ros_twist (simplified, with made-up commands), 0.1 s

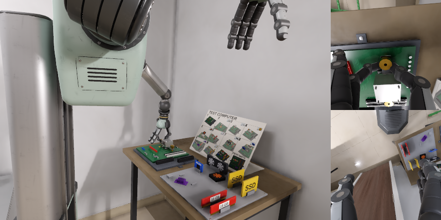R 385 -143 573, 0 0 -100, 0 100 0, 126, tips 0 -75 145, 23 74 147, 0 74 147, -23 74 147. L 351 677 50, 0 -1 -100, 98 20 0, 13, tips 0 15 143, 23 -86 142, 0 -15 145, -23 -85 143. Base. Camera 91 -561 482, 21 96 -18, 98 -20 5

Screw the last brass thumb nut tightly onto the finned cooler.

right_twist: {linear: {x: 0.000, y: 0.000, z: 0.000}, angular: {x: 0.00, y: 0.00, z: 0.00}}
right_gripper: {position: 0.126}
right_thumb: {thumb_x: 0.000, thumb_y: 0.000, thumb_z: 0.000}
right_index: {index_x: 0.000, index_y: 0.000, index_z: 0.000}
right_middle: {middle_x: 0.000, middle_y: 0.000, middle_z: 0.000}
right_ring: {ring_x: 0.000, ring_y: 0.000, ring_z: 0.000}
left_twist: {linear: {x: 0.005, y: 0.004, z: -0.001}, angular: {x: -0.01, y: 0.02, z: -0.73}}
left_gripper: {position: 0.000}
left_thumb: {thumb_x: 0.000, thumb_y: 0.000, thumb_z: 0.000}
left_index: {index_x: 0.000, index_y: 0.000, index_z: 0.000}
left_middle: {middle_x: 0.000, middle_y: 0.000, middle_z: 0.000}
left_ring: {ring_x: 0.000, ring_y: 0.000, ring_z: 0.000}
cmd_vel: {linear: {x: 0.000, y: 0.000}, angular: {z: 0.00}}
